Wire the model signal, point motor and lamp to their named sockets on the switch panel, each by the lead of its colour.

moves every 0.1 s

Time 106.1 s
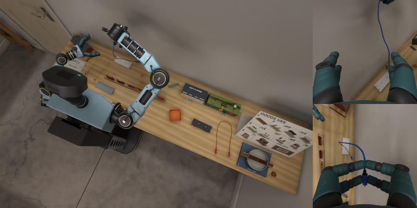C576 R449720412491584554532451581000t519494608i519506608m481510608r481489608e507690329 L393749417586507551546535418112t519566631i519434631m481434631r481566631e316777326

R571502477499503491500e533507464
R570502477498503491500e529508464
R564502479498503491500e524508467
R557502481498502492500
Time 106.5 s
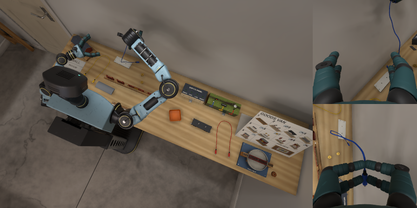C576 R472720405501585553530449581000t519494608i519506608m481510608r481489608e517693318 L393749417586507551546535418112t519566631i519434631m481434631r481566631e316777326

R543501485499502493500
R530501489
R517501494499501497500
hold
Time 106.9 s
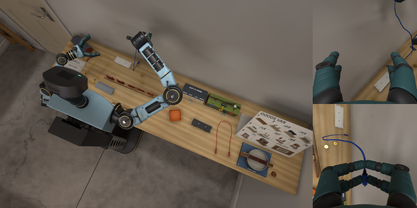C576 R484720402506585553528448580000t519494608i519506608m481510608r481489608e521695311 L393749417586507551546535418112t519566631i519434631m481434631r481566631e316778326

hold
hold
hold
R500499498
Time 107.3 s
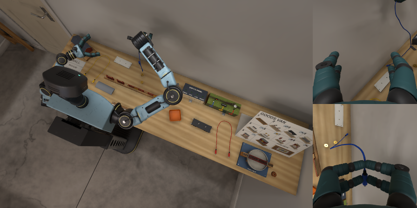C576 R485721402507585552528448581000t519494608i519506608m481510608r481489608e521695311 L393749417586507551546535418112t519566631i519434631m481434631r481566631e316778326

hold
B500495500
B500485500
B500471500
